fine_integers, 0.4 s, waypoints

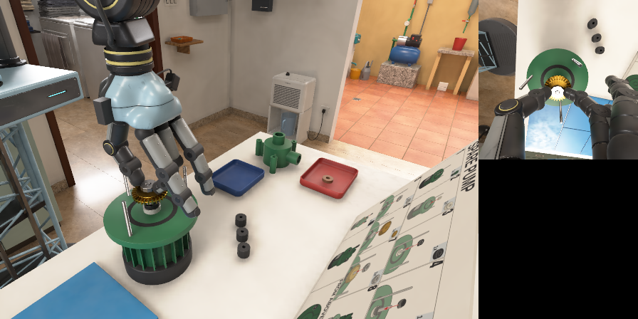R 623 -81 189, 1 0 -100, 100 -9 1, 21, tips 0 -25 175, 30 95 176, 0 20 178, -30 104 173. Base. Camera 897 -411 467, -29 81 -51, 94 35 3
62286,-8120,18855,23198,21139,81,2111,0,-2463,17530,3034,9485,17644,0,1979,17796,-3034,10439,17260,0,0,0

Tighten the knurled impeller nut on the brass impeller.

62076,-8056,18842,29477,10726,-44,558,0,-1594,17251,3034,9437,17665,0,391,17217,-3034,10769,17037,-2,-5,-2
